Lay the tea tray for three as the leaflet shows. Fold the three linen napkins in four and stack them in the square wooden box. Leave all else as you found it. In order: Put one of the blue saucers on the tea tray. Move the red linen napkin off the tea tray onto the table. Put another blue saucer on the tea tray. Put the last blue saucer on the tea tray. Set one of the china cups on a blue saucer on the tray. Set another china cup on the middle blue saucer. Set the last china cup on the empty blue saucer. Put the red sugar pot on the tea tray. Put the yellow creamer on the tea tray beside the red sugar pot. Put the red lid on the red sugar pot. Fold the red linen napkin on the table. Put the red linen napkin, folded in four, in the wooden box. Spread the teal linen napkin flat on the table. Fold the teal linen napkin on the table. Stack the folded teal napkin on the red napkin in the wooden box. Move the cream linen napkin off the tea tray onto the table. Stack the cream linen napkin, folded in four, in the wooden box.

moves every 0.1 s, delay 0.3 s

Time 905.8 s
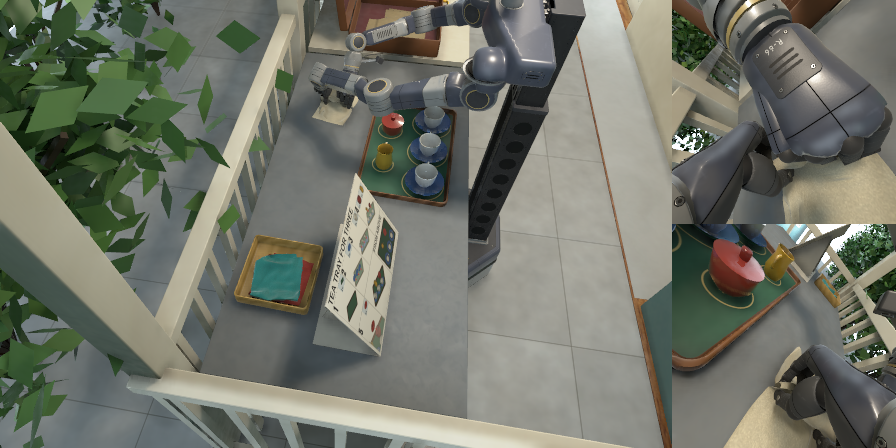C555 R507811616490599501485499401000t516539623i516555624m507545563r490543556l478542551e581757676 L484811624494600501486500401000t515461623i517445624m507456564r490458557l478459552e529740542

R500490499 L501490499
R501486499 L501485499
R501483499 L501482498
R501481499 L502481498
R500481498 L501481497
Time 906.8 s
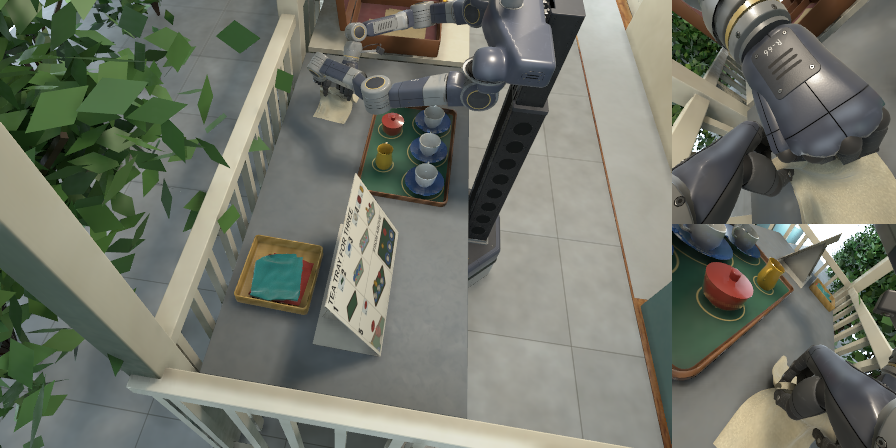C555 R506798615491600501486500401000t516539623i516555624m507545563r490543556l478542551e578751678 L484798623494600499487498401000t516461623i517445623m507455563r489457556l478458551e525731537

R498483494501497498500 L497482493498498499500
R498482494501498498500 L497483492498498499500e498487500
R497482494501498498500 L497483493498498499500
R497483494501497498500 L497482493497498500500
R498484494500497498500 L498483493497498500500
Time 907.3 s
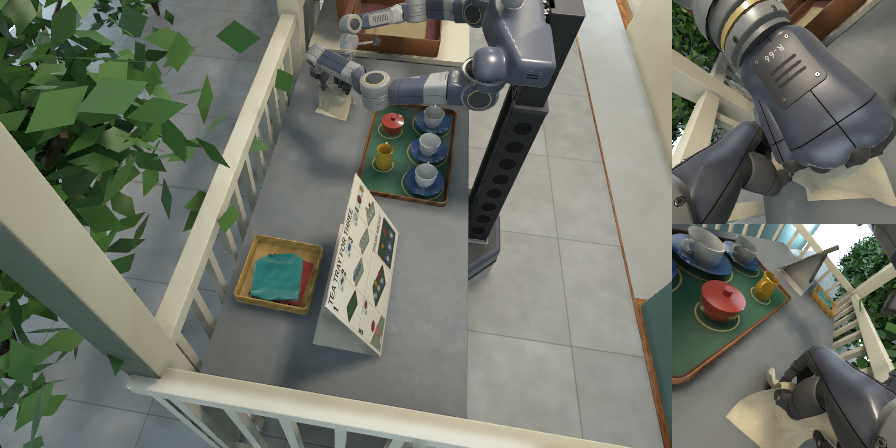C555 R504790613494600502491501400000t516539623i516555624m507545563r490543556l478542551e572745677 L481790619495600495491495401000t516461623i517445623m507455563r489457556l478458551e524725534

R498484495500498499500 L498484493498498499500
R499487496501498499500 L499488494
R499491497 L499491496499499500500
R500496498 L500495498
hold
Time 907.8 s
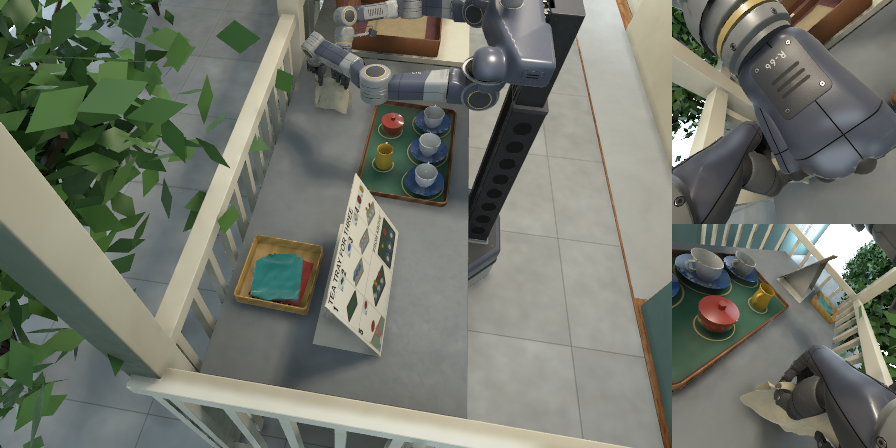C555 R503781610497600502496502400000t516539623i516555624m507545563r490543556l478542551e566740674 L479781616497600491495491401000t516460623i517445623m507455563r489457556l478458551e523720533

R501499500
Re498497500
hold
hold
hold
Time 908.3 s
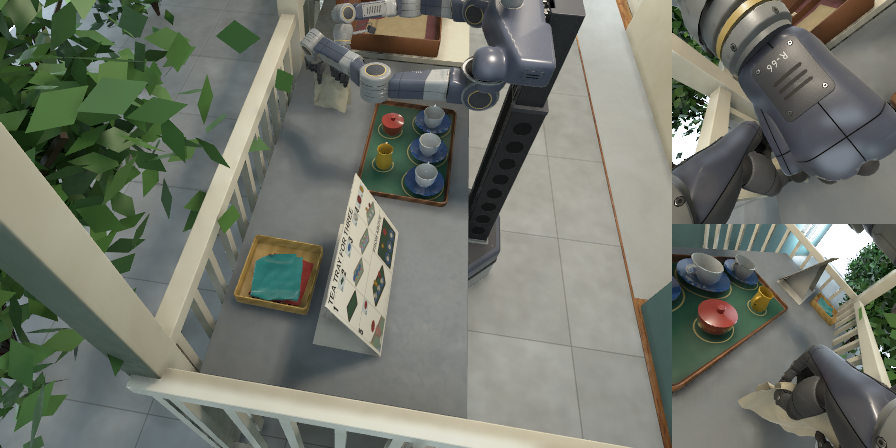C555 R502779610497600503497503400000t516539623i516555624m507545563r490543556l478542551e566738674 L479779615497599490495490401000t516460623i517445623m507455563r489457556l478458551e523719533

hold
hold
R501498499 L502498499
R501491499e499491499 L502491499e500491502
R501483499e499483499 L501482499e500482503
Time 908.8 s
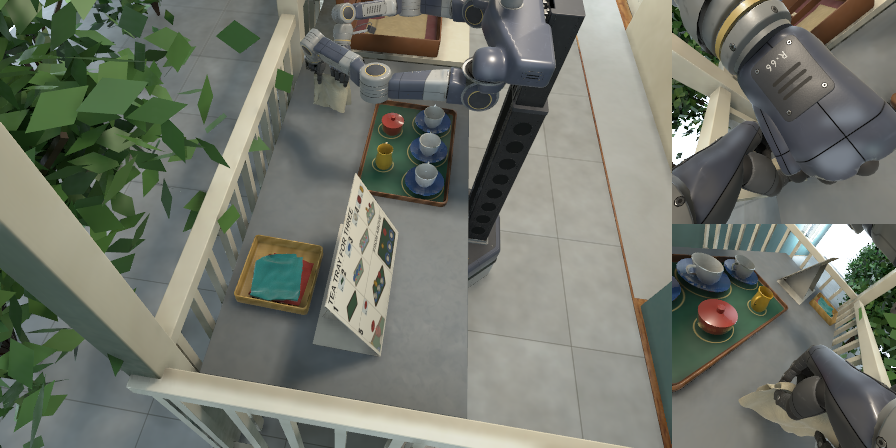C555 R502779610497600503497503400000t516539623i516555624m507545563r490543556l478542551e566738674 L479779615497599490495490401000t516460623i517445623m507455563r489457556l478458551e523719533

R502477499e499479499 L501476499e500479503
R502475499e498479498 L502475499e500480502
R501476500e498479498 L501477499e500480502
R501483499e499481498 L501483498e501483503
R501491499e500487498 L501491499e501489503
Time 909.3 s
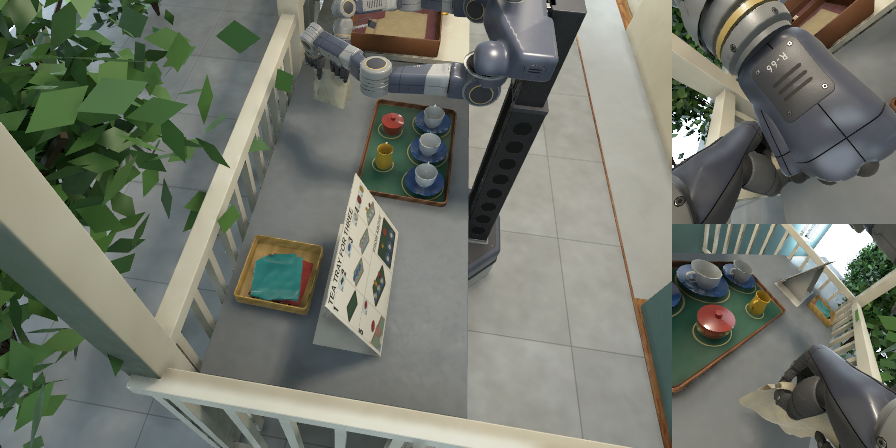C555 R502771610497600503497503400000t516539623i516555624m507545563r490543556l478542551e566730674 L479771615497599490495490401000t516460623i517445623m507455563r489457556l478458551e523710533

Re499495498 L501497499
hold
hold
hold
hold
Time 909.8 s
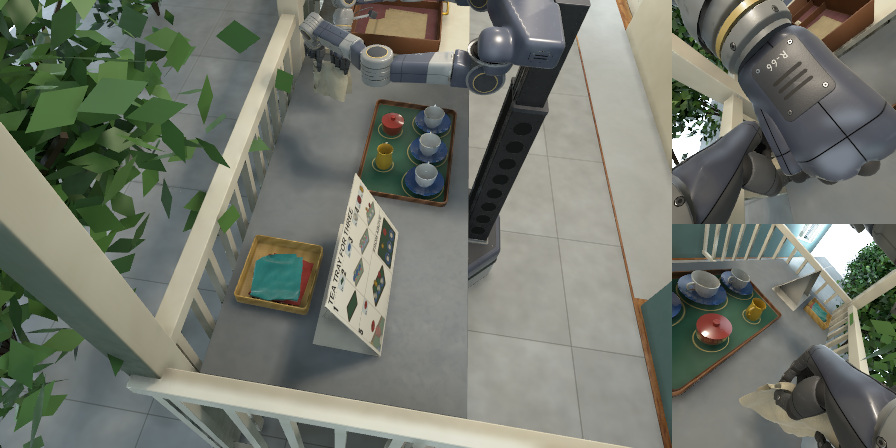C555 R502765610497600503497503400000t516539623i516555624m507545563r490543556l478542551e566724674 L479766615497599490495490401000t516460623i517445623m507455563r489457556l478458551e523705533

hold
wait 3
Re497484504
Re496469508
Re495466506
Re495466503
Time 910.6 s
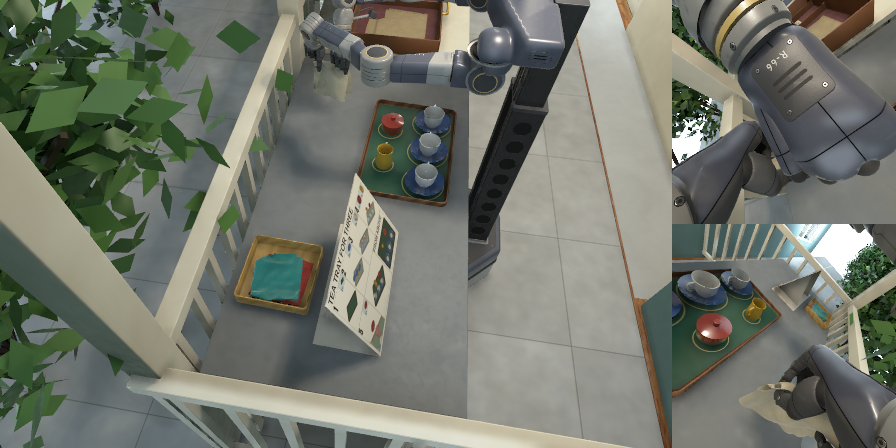C555 R502765609497600503497503400000t516539623i516555624m507545563r490543556l478542551e565721675 L479765615497599490495490401000t516460623i517445623m507455563r489457556l478458551e523705533

Re496467501
Re495468498
Re495469495 Le500502504
Re495470493
Re496472492
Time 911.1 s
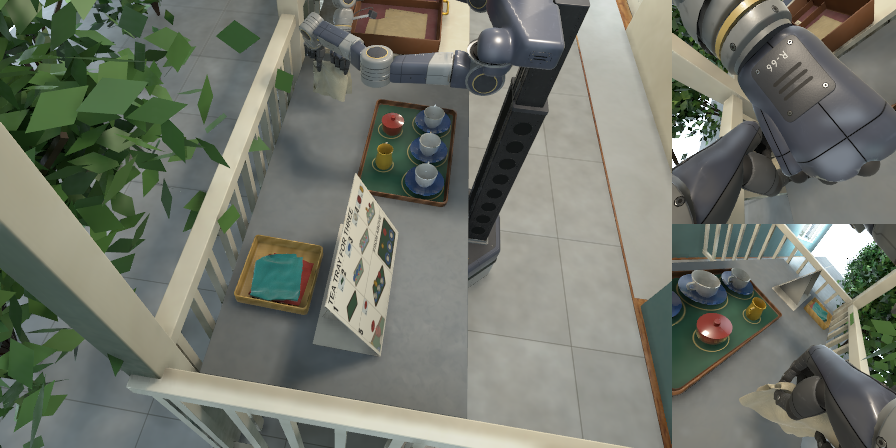C555 R502765610497600503497503400000t516539623i516555624m507545563r490543556l478542551e564702677 L479765615497599490495490401000t516460623i517445623m507455563r489457556l478458551e523705533

hold
hold
hold
hold
hold
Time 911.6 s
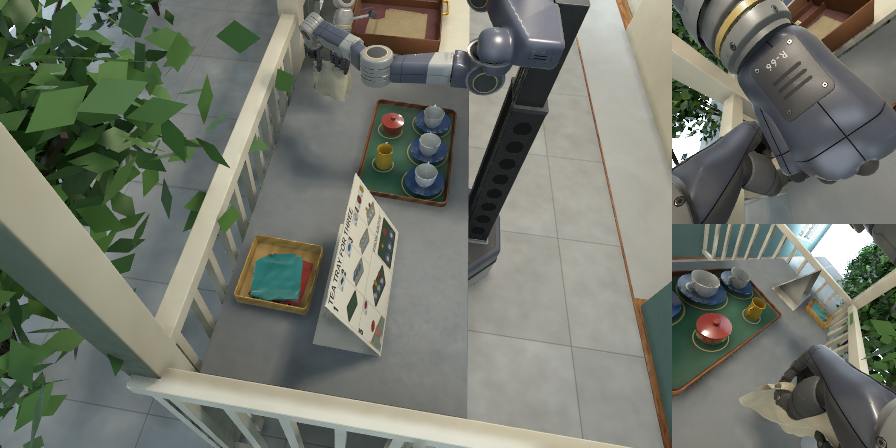C555 R502765610497600503497503400000t516539623i516555624m507545563r490543556l478542551e563691675 L479765615497599490495490401000t516460623i517445623m507455563r489457556l478458551e523705533

Le501497502
Le500492504
Le500489504
Le500491504
hold
hold
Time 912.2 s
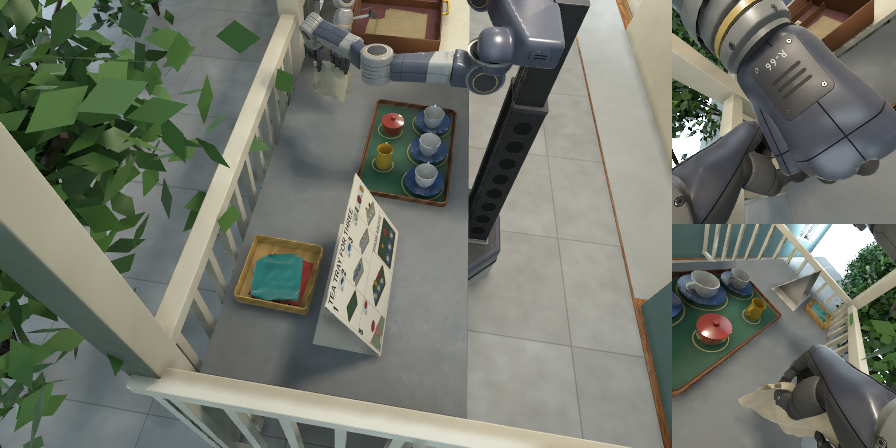C555 R502765610497600503497503400000t516539623i516555624m507545563r490543556l478542551e563691675 L479766615497599490495490401000t516460623i517445623m507455563r489457556l478458551e523701533

hold
hold
hold
hold
B499502500
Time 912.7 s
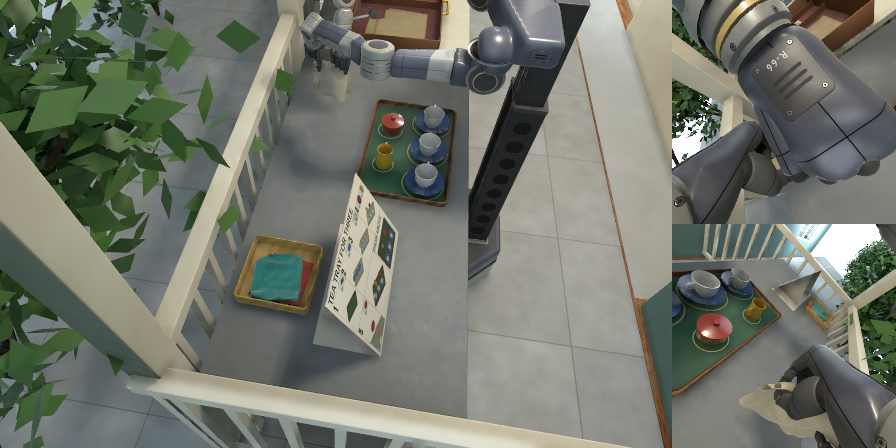C555 R502765610497600503497503400000t516539623i516555624m507545563r490543556l478542551e563691675 L479765615497599490495490401000t516460623i517445623m507455563r489457556l478458551e523700534

B491509501
B480519502
B473525502
B474525502
B481518502
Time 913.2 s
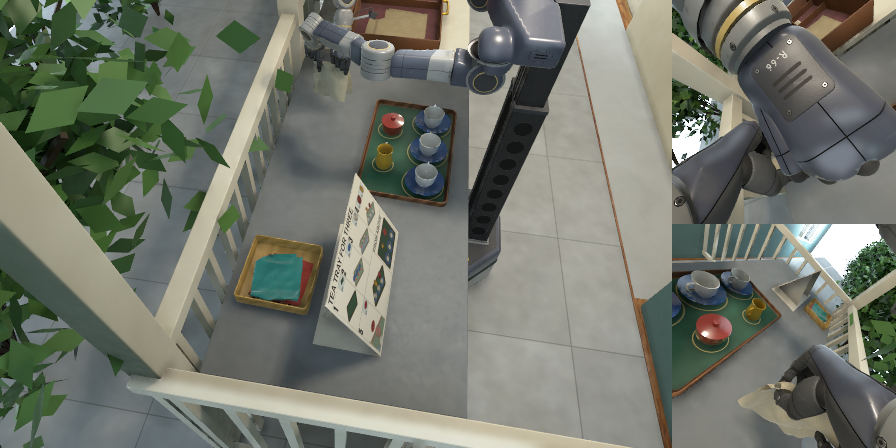C555 R504766606498600502497502400000t516539623i516555624m507545563r490543556l478542551e566691670 L481766611497599489495489401000t516460623i517445623m507455563r489457556l478458551e526700528

B492509501
B500507500
B502514499
B501525499
B500536499
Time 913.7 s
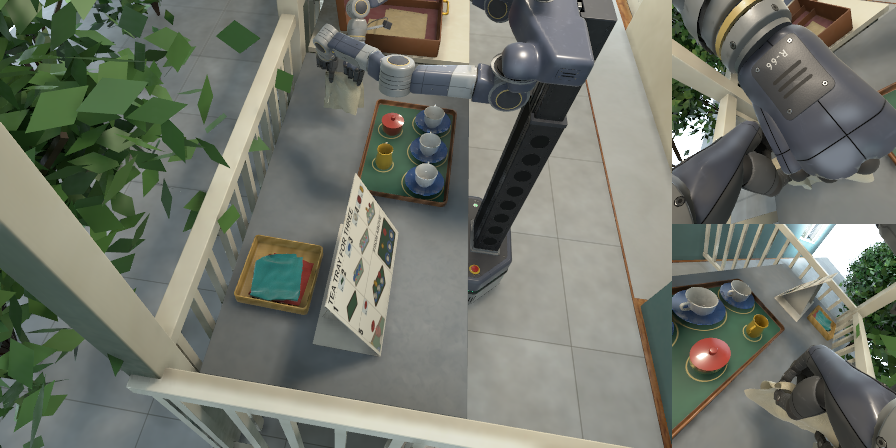C555 R512765593497600503497503400000t516539623i516555624m507545563r490543556l478542551e571691659 L489765598497599490496490401000t516460623i517445623m507455563r489457556l478458551e533701519

R505495489 B499545499
B498552498
B499558498
B500562497
B500565497
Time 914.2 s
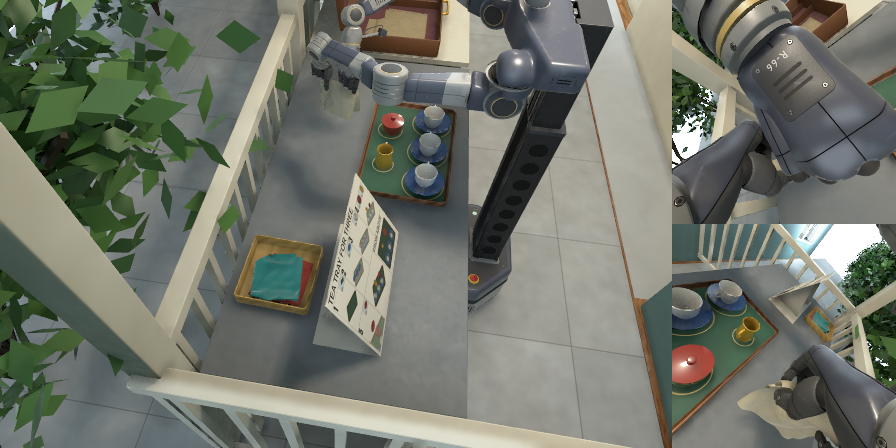C555 R509765576497600503497503400000t516539623i516555624m507545563r490543556l478542551e568691639 L485765581497599490496490401000t516460623i517445623m507455563r489457556l478458551e529700497

B499567498
B499567498
B499565498
B499562498
B499558498
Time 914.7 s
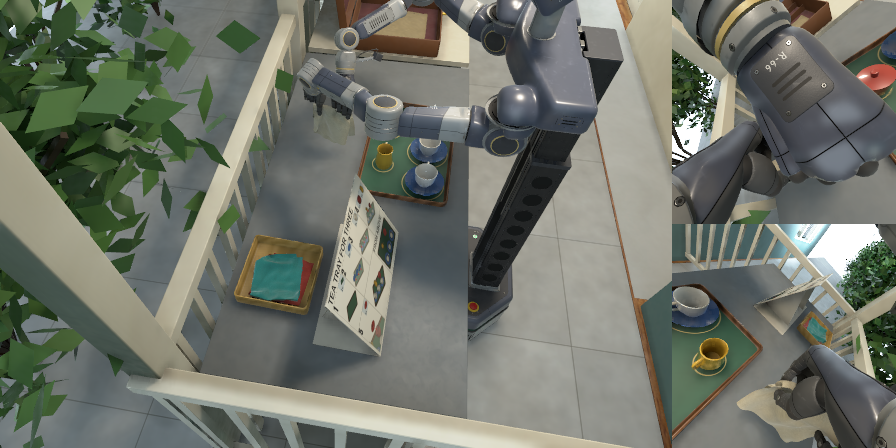C555 R501765540497600503496503400000t516539623i516555624m507545563r490543556l478542551e562691605 L478765545497599490495490401000t516460623i517445623m507455563r489457556l478458551e522700464

B500552498
B500545498
B499537498
B499528499
B500518500
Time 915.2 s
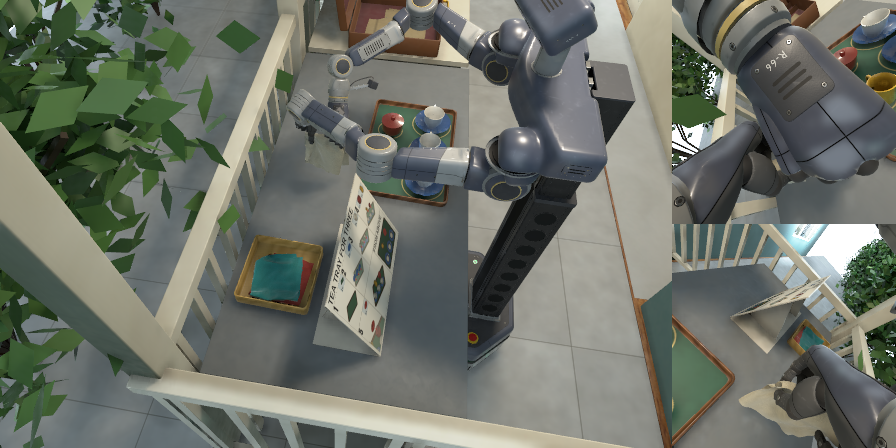C555 R496765510497600503495503400000t516539623i516555624m507545563r490543556l478542551e557691575 L473765516497599490494490401000t516460623i517445623m507455563r489457556l478458551e516700435

B500508500
R501500503499500500500
hold
hold
hold
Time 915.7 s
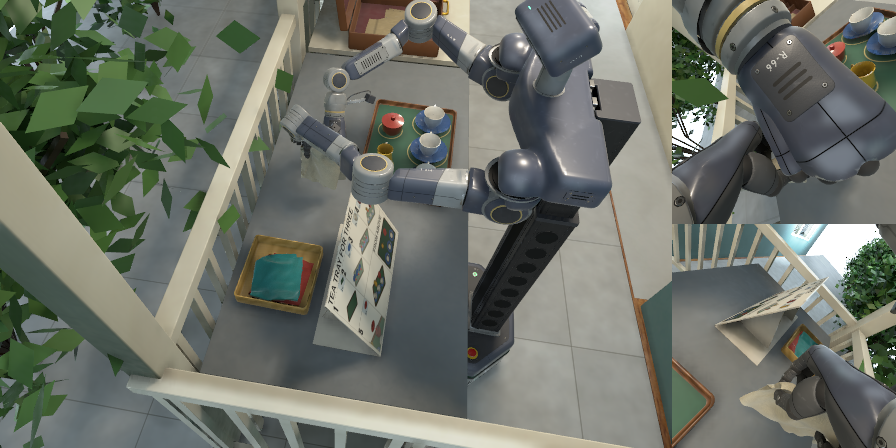C555 R494765502497600503495503400000t516539623i516555624m507545563r490543556l478542551e556691567 L471765508497599490494490401000t516460623i517445623m507455563r489457556l478458551e514700426

hold
hold
hold
hold
hold
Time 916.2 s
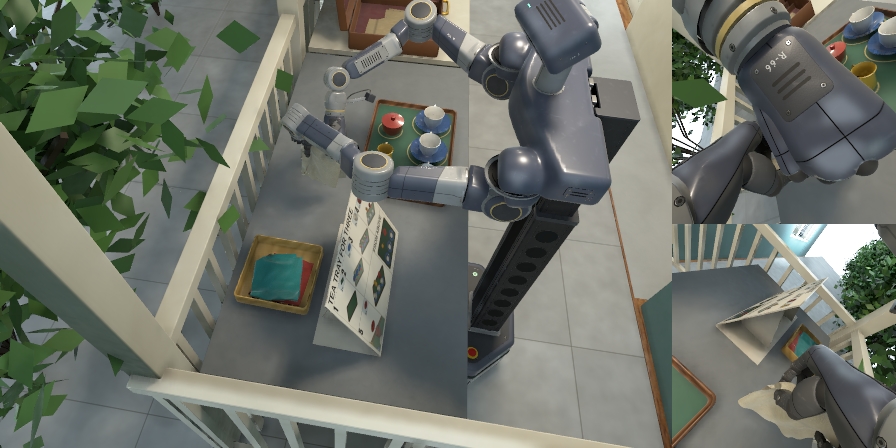C555 R494765502497600503495502400000t516539623i516555624m507545563r490543556l478542551e556691567 L471765508497599490494490401000t516460623i517445623m507455563r489457556l478458551e514700426

hold
hold
hold
hold
hold
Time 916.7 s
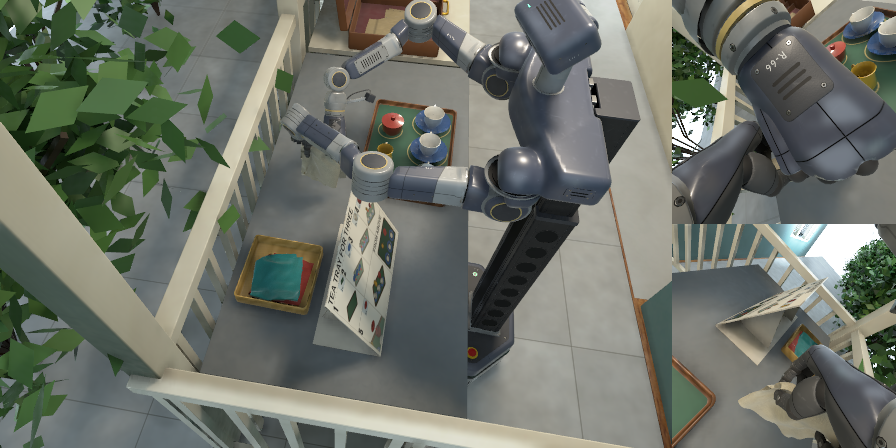C555 R494765503497600503495502400000t516539623i516555624m507545563r490543556l478542551e556691567 L471765508497599490494490401000t516460623i517445623m507455563r489457556l478458551e514700426

hold
hold
hold
hold
hold
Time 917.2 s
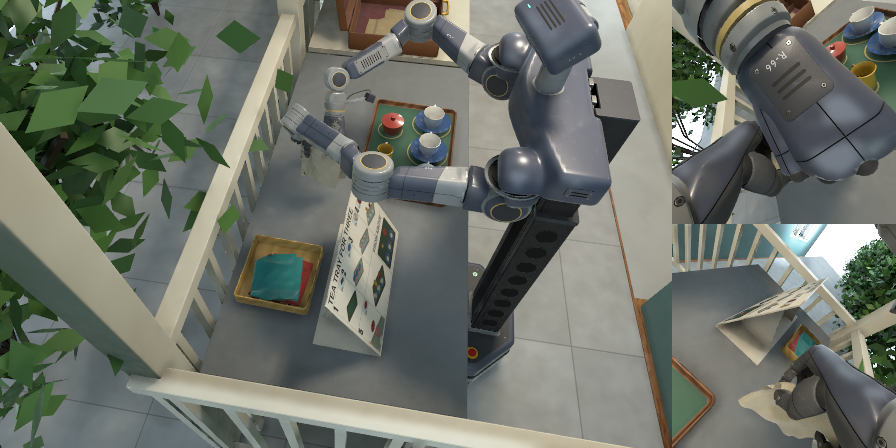C555 R494765503497600503495502400000t516539623i516555624m507545563r490543556l478542551e556691567 L471765508497599490494490401000t516460623i517445623m507455563r489457556l478458551e514700426

hold
hold
B500501500
B503508500
B508521500
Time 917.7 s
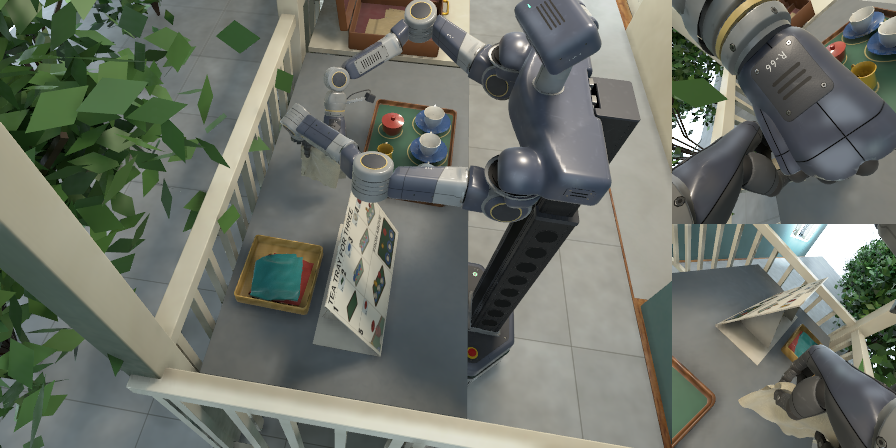C555 R494765503497600503495502400000t516539623i516555624m507545563r490543556l478542551e556691567 L471765508497599490494490401000t516460623i517445623m507455563r489457556l478458551e514700426

B513534501
B516545502
B519552502
B520555501
B519553501
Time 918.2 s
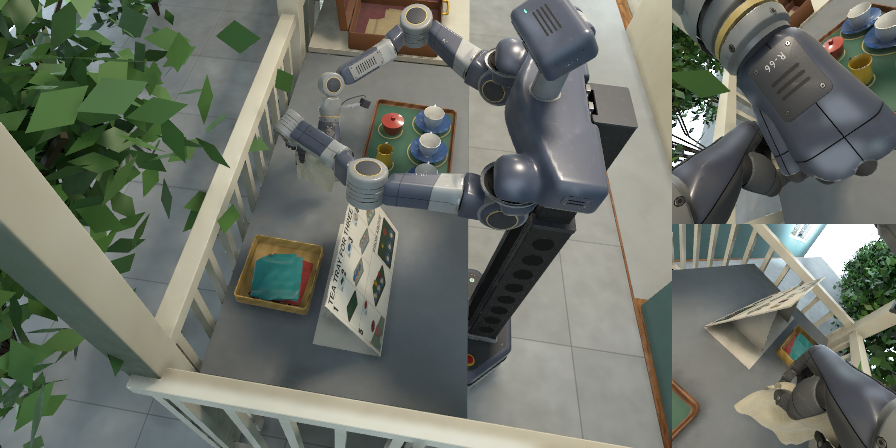C555 R487765490497600502495502400000t516539623i516555624m507545563r490543556l478542551e547691554 L463765496496599490494490401000t516460623i517445623m507455563r489457556l478458551e506700413

B517547501
B514538501
B509526501
B504513501
hold
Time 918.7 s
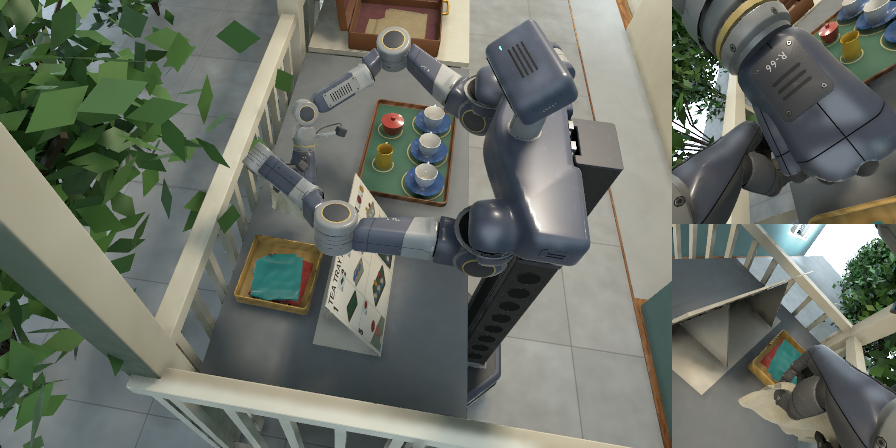C555 R471765464497600503496503400000t516539623i516555624m507545563r490543556l478542551e532691530 L448765470497600491494490401000t516460623i517445623m507455563r489457556l478458551e491700389

hold
hold
hold
hold
hold
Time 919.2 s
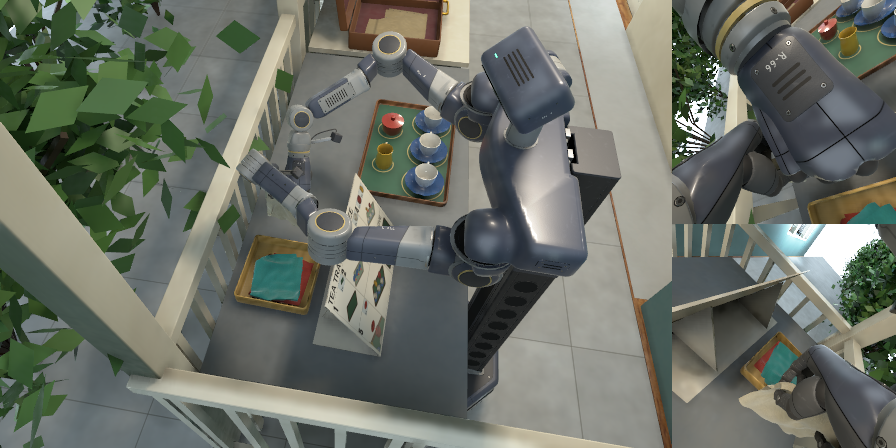C555 R470765463497600502496502400000t516539623i516555624m507545563r490543556l478542551e531691527 L447765468496599490494490401000t516460623i517445623m507455563r489457556l478458551e490700386

L502499499
hold
hold
hold
hold
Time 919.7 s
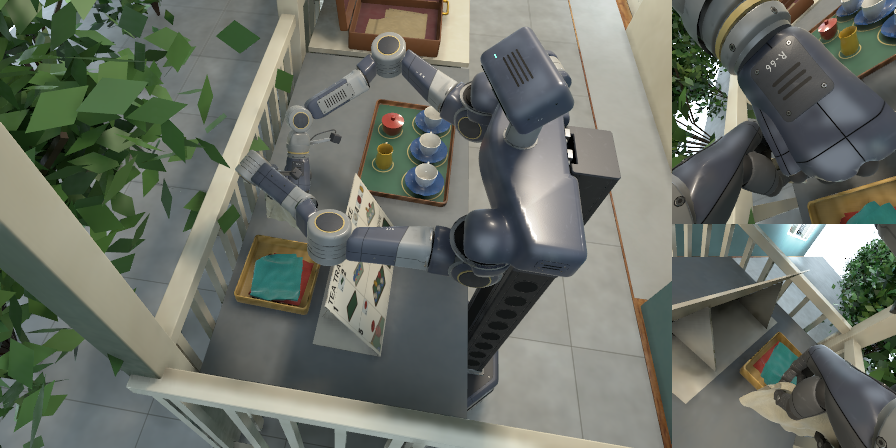C555 R469765462497600503496502400000t516539623i516555624m507545563r490543556l478542551e530691527 L446765467497599490494490401000t516460623i517445623m507455563r489457556l478458551e490700386

hold
hold
hold
hold
hold
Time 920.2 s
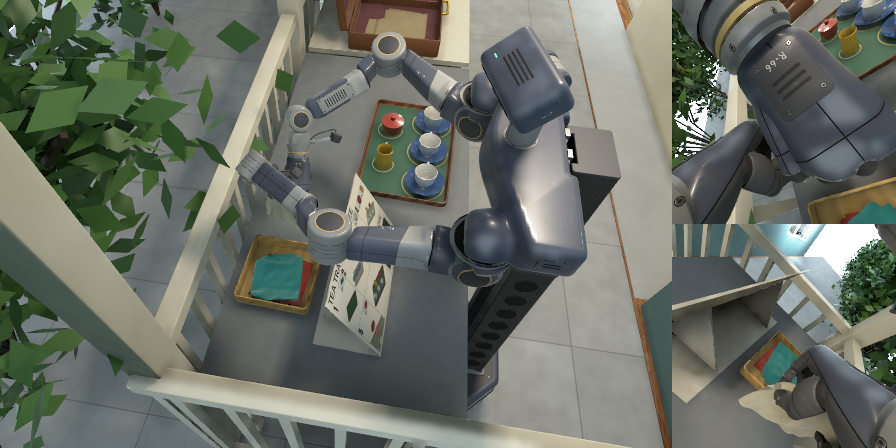C555 R469765462497600503496502400000t516539623i516555624m507545563r490543556l478542551e531691527 L446765467497599490494490401000t516460623i517445623m507455563r489457556l478458551e490700386

hold
hold
hold
hold
hold
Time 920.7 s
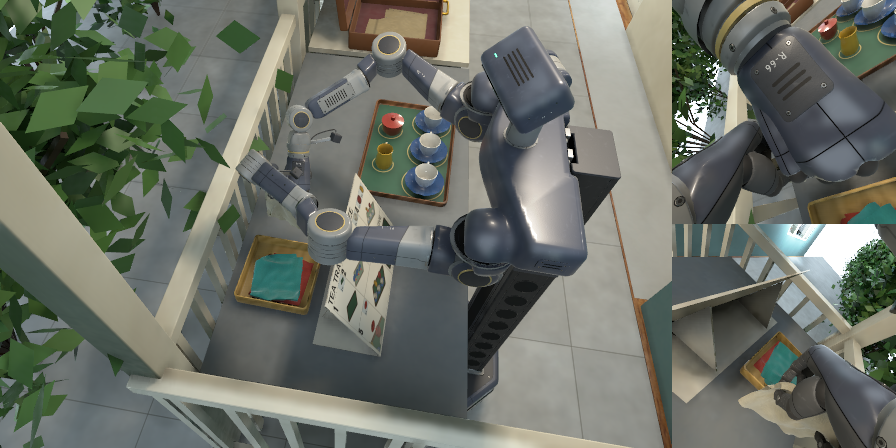C555 R469765462497600503496502400000t516539623i516555624m507545563r490543556l478542551e531691527 L446765467497599490494490401000t516460623i517445623m507455563r489457556l478458551e490700386

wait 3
R501502499 L502502499
R502506500 L502506499
R502511500 L501511500
R502515501 L501515500
R501518501 L502518500
R502519501e496511497 L501518500
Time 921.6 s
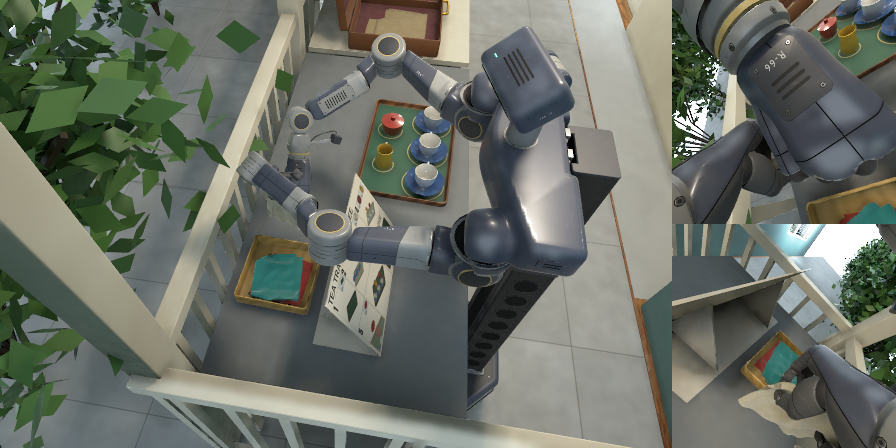C555 R470768462497600503496502400000t516539623i516555624m507545563r490543556l478542551e530693527 L446768468497599490494490401000t516460623i517445623m507455563r489457556l478458551e490702386

R502518500 L502518499
R502516497 L502515497
R501511492501499501500 L501511492500499500500
R500507488 L499506487
R498503485 L499503483
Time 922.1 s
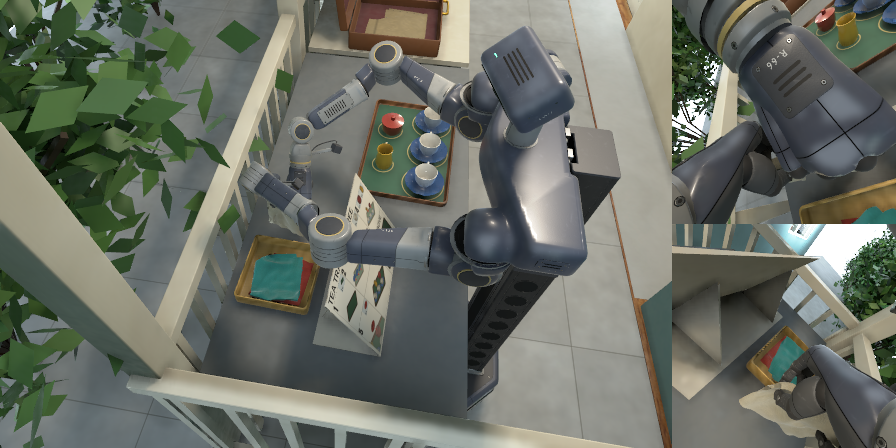C555 R470778462497600502496502400000t516539623i516555624m507545563r490543556l478542551e529699527 L447778468497599490494490401000t516460623i517445623m507455563r489457556l478458551e491708387

R498501482 L499501482e499497487
R498500481 L499500481e499497486
R499501481 L499500482
R499501482e490500487 L499500482
R498500482e490499486 L499500482
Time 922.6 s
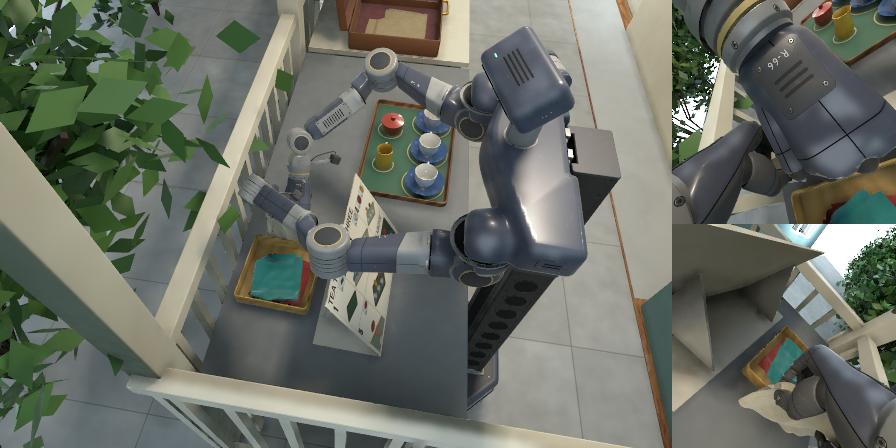C555 R469780454497600503497503400000t516539623i516555624m507545563r490543556l478542551e525701522 L445781459497599490495490401000t516460623i517445623m507455563r489457556l478458551e490708380

R498500483 L499500482
R498502483 L499501482
R499503484 L499503483
R499504484 L499504484
R498505485 L499505485
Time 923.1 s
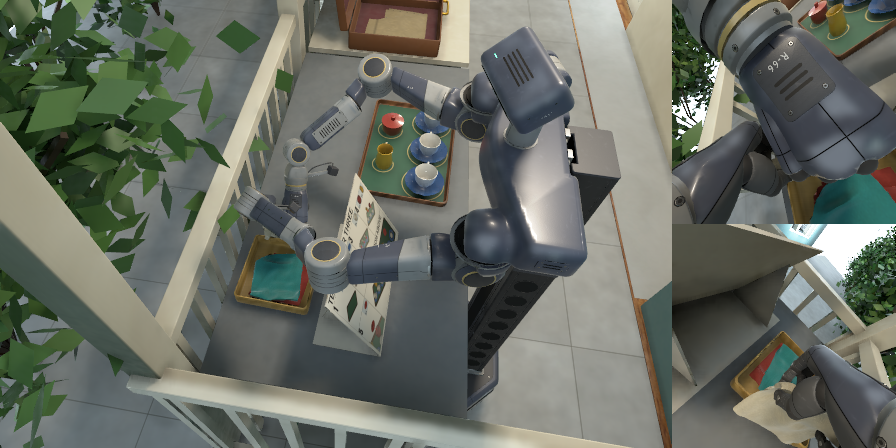C555 R467782444497600503497503400000t516539623i516555624m507545563r490543556l478542551e521701515 L443781449497599490495490401000t516461623i517445623m507455563r489457556l478458551e489708372

R499505485 L499505485
R499504487e494504487 L499504486e501501494
R499504488e494502487 L500503488
R499503491 L500502491
R501502494 L500501494
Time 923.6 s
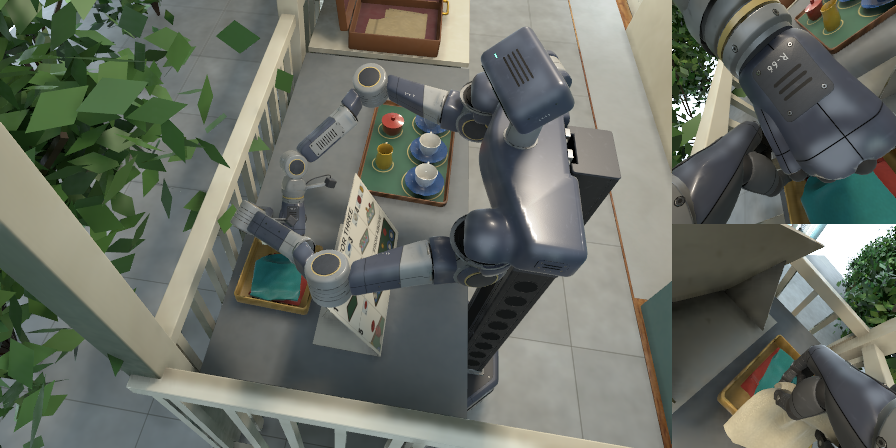C555 R465784436497600503497503400000t516539623i516555624m507545563r490543556l478542551e518703509 L442784441497599490495490401000t516461623i517445623m507455563r489457556l478458551e490710366

R501500497 L501500497
hold
hold
hold
hold
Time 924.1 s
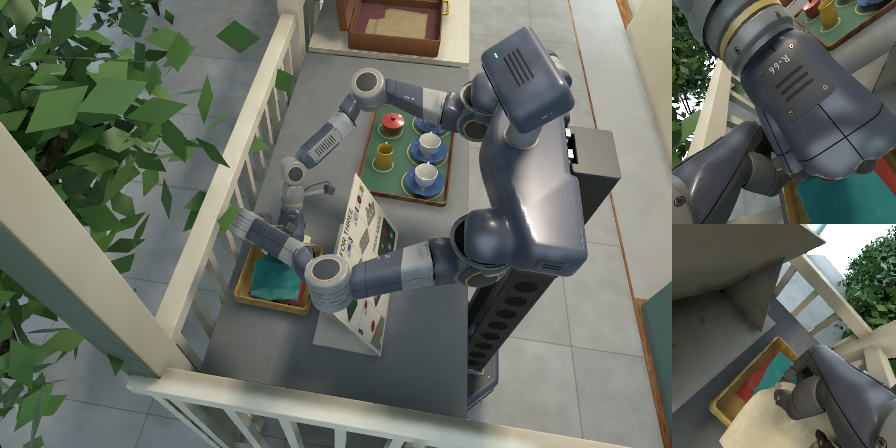C555 R465785433497600503497503400000t516539623i516555624m507545563r490543556l478542551e516704506 L442785438497599490495490401000t516461623i517445623m507455563r489457556l478458551e490710364

hold
R502499501 L501499501
hold
L502499501
hold
R501500500
hold
R501500498 L501500498
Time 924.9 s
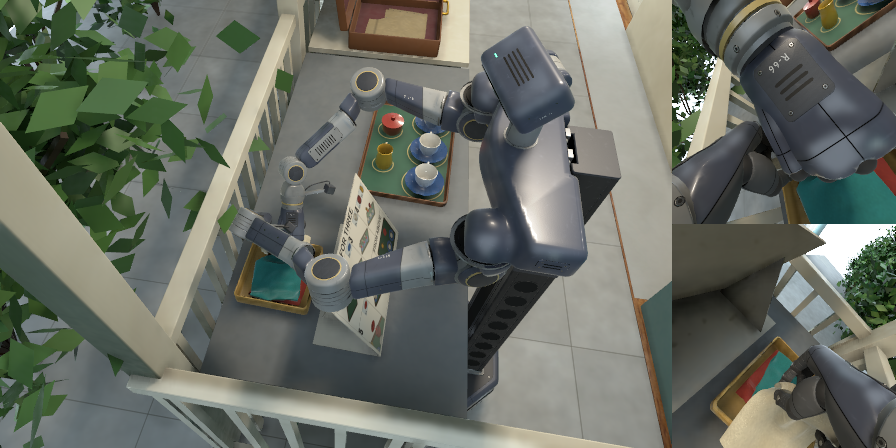C555 R465785434497600503497503400000t516539623i516555624m507545563r490543556l478542551e517704507 L442785439497599490495490401000t516461623i517445623m507455563r489457556l478458551e490710364

R501501496 L501501496
R500502493 L500502493
R499503491 L500503490
R499504489 L499504488
R499505488 L499505488
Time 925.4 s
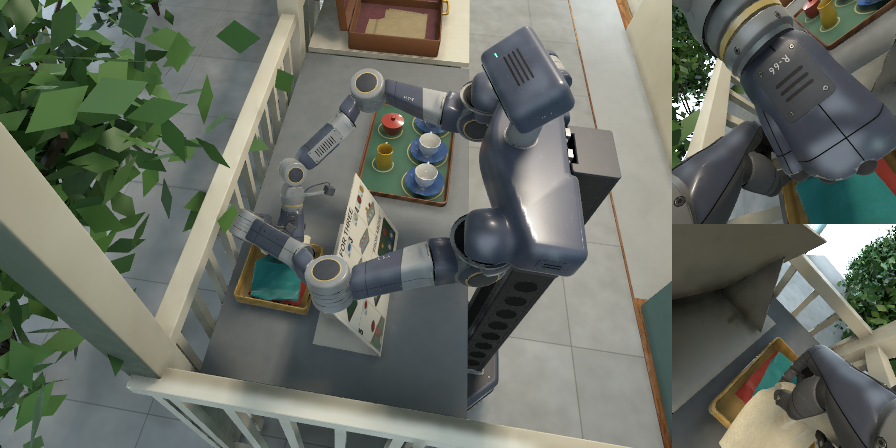C555 R464786432497600503497503400000t516539623i516555624m507545563r490543556l478542551e516705505 L441786437497599490495490401000t516461623i517445623m507455563r489457556l478458551e490711363

R499505488 L499505488
R499505488 L499504488
R499505489 L499504488
R499505490 L500504489
R499505490e497504487 L500505490
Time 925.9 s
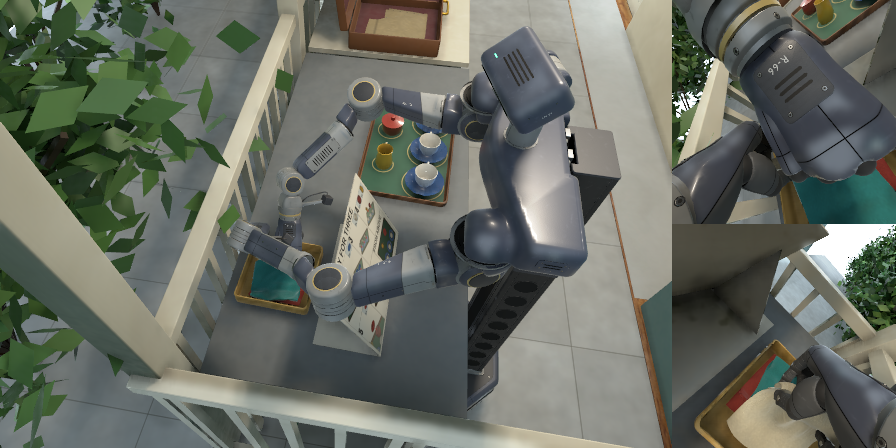C555 R463789426497600503497503400000t516539623i516555624m507545563r490543556l478542551e514708499 L440789431497599490495490401000t516461623i517445623m507455563r489457556l478458551e491713359

R499505491 L500505491e500501500
R499504492 L499504491
R499504492 L499504491
R500505492 L500505492
R500506493 L500505492
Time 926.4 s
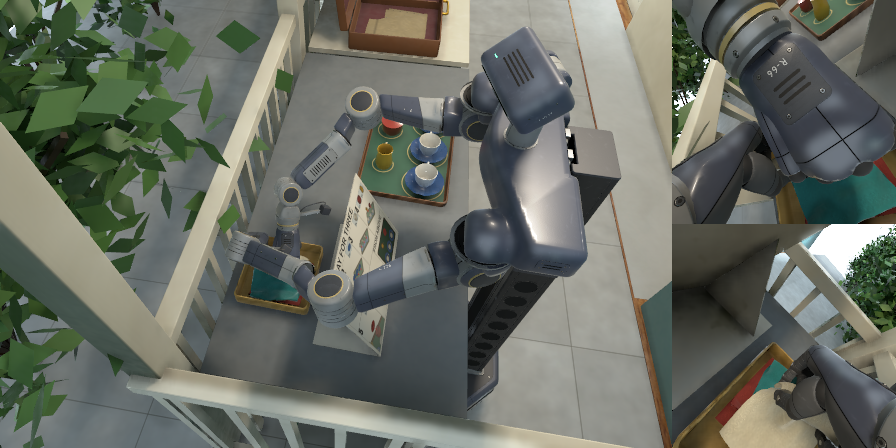C555 R462792420497600503497503400000t516539623i516555624m507545563r490543556l478542551e513710493 L439792425497599490495490401000t516461623i517445623m507455563r489457556l478458551e492714357

R500505493 L500505492
R500505493 L500505493
R500505494 L500504494
R500505494 L500504494
R500504495 L500505494
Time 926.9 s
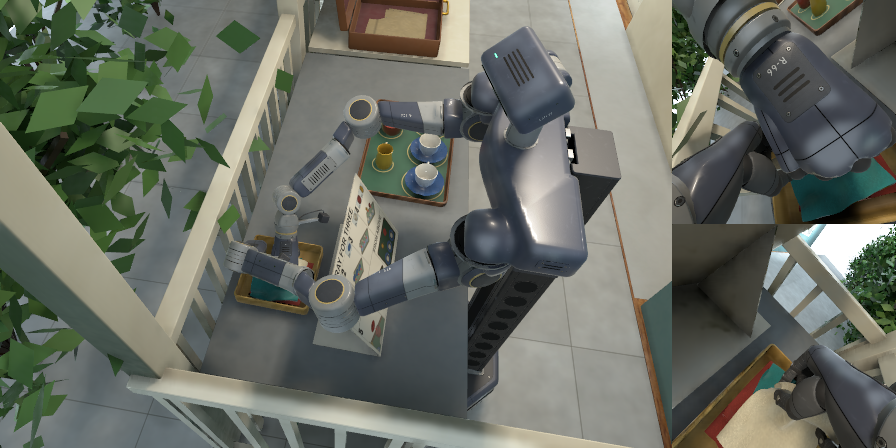C555 R461796416497600503497503400000t516539623i516555624m507545563r490543556l478542551e512713488 L438795420497599490495490401000t516461623i517445623m507455563r489457556l478458551e493716355

R500504494 L500505495
R500504495 L501504495
R501504496 L501504495
R501503497 L501503497
R501502498 L501501498
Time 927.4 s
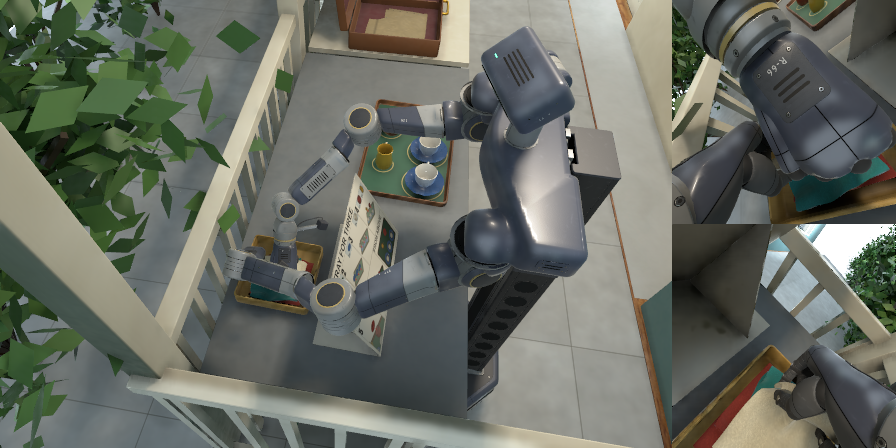C555 R460799412497600503497503400000t516539623i516555624m507545563r490543556l478542551e512716484 L437798417497599490495490401000t516461623i517445623m507455563r489457556l478458551e494718355

hold
hold
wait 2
L501500501
R501500500 L501501500
R501502500 L502502500
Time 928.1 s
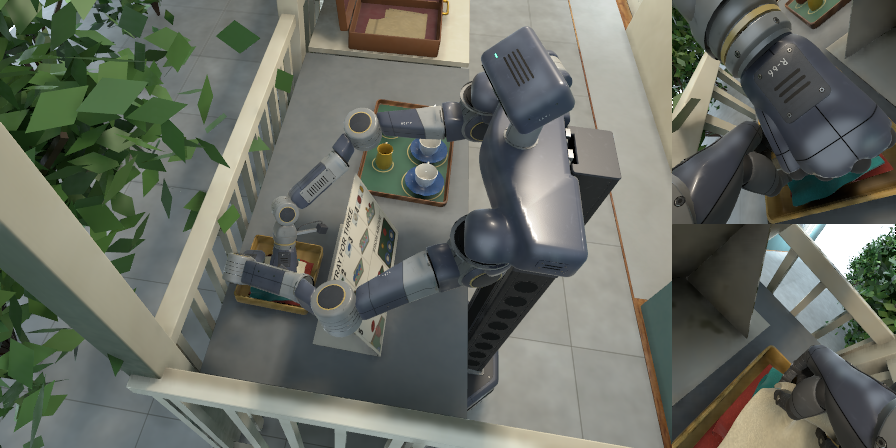C555 R460800411497600503497503400000t516539623i516555624m507545563r490543556l478542551e512717483 L437799416497599490495490401000t516461623i517445623m507455563r489457556l478458551e494719354

R502503500 L502503500
R501503500 L501504500
R501502500 L501504500
R501501500 L502502500
L502501500
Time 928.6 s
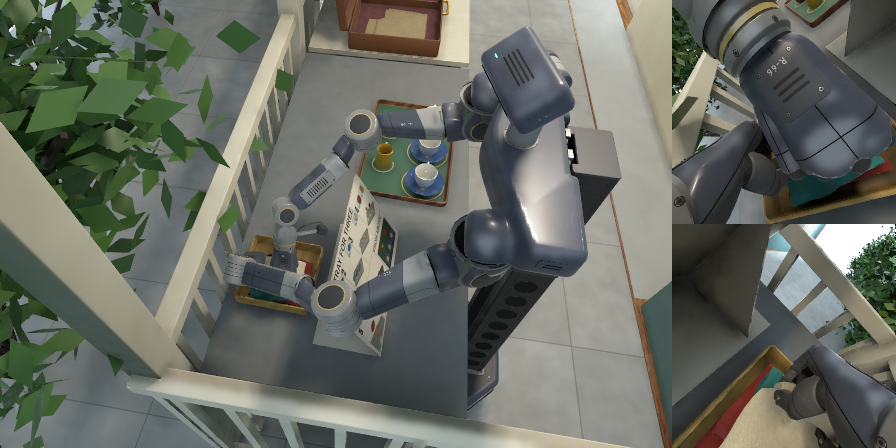C555 R459802411497600503497503400000t516539623i516555624m507545563r490543556l478542551e512718482 L437801416497599490495490401000t516461623i517445623m507455563r489457556l478458551e494720355

R502500501
hold
hold
hold
hold
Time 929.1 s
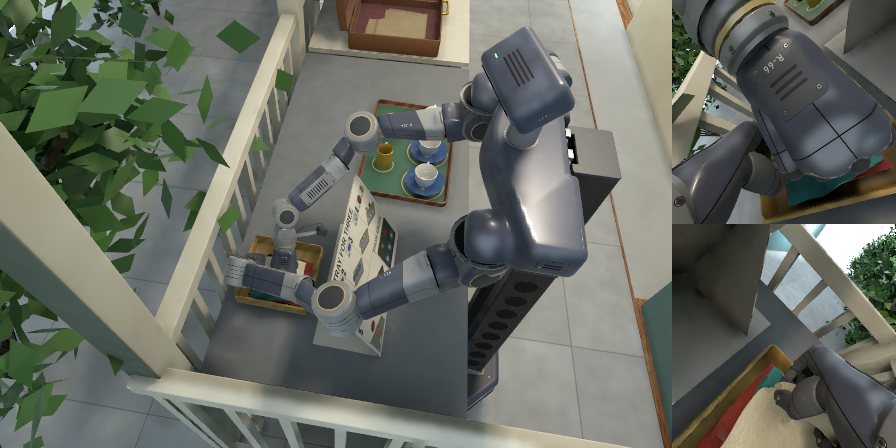C555 R459802411497600503497503400000t516539623i516555624m507545563r490543556l478542551e513719481 L437802415497599490495490401000t516461623i517445623m507455563r489457556l478458551e494721355

Lt500496499i500504499
Rt500502499i500499499m500500502r500499502l500499501 Lt500500499i499500500m500500502r500500502l500501501
Rt499494501i499506501m499499504r500498506l500499503 Lt500507501i499493501m499502506r501503504l501501503
Rt500488501i499511501m499497508l501497506 Lt500512502i499489502m499500507r501502508l501502507
Rt500488501i499511501m499499508r500499508l501498507 Li499490502m500500504l500501504
Rt500492501m500500506 Li499494501m500500502r500500505l500501502
Rm500501503r500499503 Lm500500502l500500502
Rm500500502r500500501
Lm500500502r500500501
